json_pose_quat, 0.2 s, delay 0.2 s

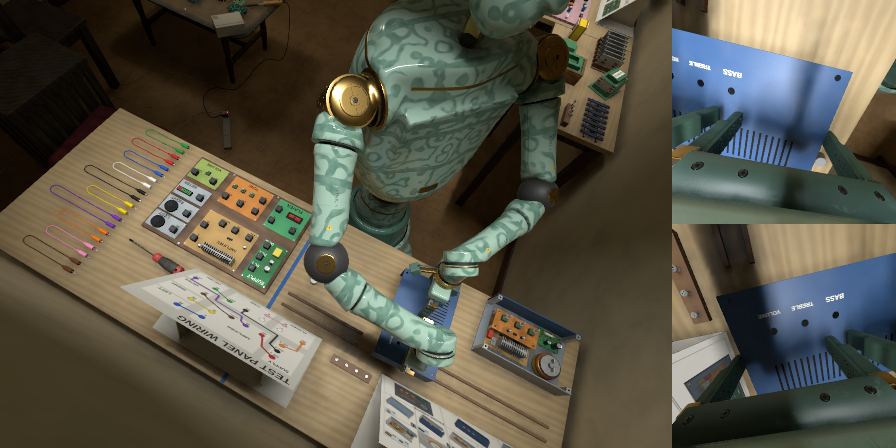R 501 -183 75, -9 9 -99, -69 71 13, 110. L 396 -74 74, 8 -8 -99, -69 72 -12, 110. Base. Camera 510 -503 1034, -38 25 -89, 37 92 10
{"right": {"position": [0.501, -0.183, 0.075], "rotation": [0.025, 0.373, -0.925, -0.058], "gripper": 0.110}, "left": {"position": [0.396, -0.074, 0.074], "rotation": [0.023, -0.372, 0.926, -0.055], "gripper": 0.110}, "base": [0.000, 0.000, 0.000]}

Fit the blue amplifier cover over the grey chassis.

{"right": {"position": [0.496, -0.177, 0.075], "rotation": [0.026, 0.375, -0.925, -0.061]}, "left": {"position": [0.400, -0.079, 0.075], "rotation": [0.024, -0.372, 0.926, -0.058]}}
